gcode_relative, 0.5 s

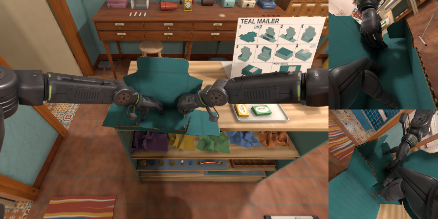R 542 -86 864, 30 -3 -95, 15 99 2, 0, tips 14 35 104, 18 44 105, 4 43 105, -11 43 102, -23 42 91. L 535 54 844, 1 -1 -100, -46 89 -1, 80, tips 12 6 104, 18 -85 105, 3 -87 105, -11 -85 102, -24 -84 88. Base. Head 0 50. Camera 128 0 1376, 64 0 -77, 0 -100 0

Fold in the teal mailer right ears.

T1 G91 G1 X-0.9 Y0.2 Z-3.7 A-0.2 B-1.7 C0.1 S0.0
T2 G91 G1 X0.0 Y-0.3 Z0.0 A0.0 B0.0 C0.0 S64.5
T2 M100 (middle) -0.1 2.2 0.1
